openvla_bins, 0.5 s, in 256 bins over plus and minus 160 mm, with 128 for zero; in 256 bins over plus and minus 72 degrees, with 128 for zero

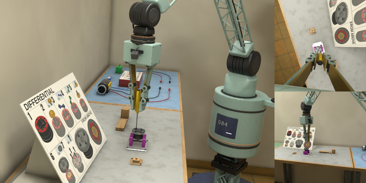R 3 49 1338, -7 96 27, -87 -19 45, 21. Base. Camera 584, 7 -96 -28

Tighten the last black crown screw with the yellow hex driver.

128 128 129 133 53 107 0 128 128 128
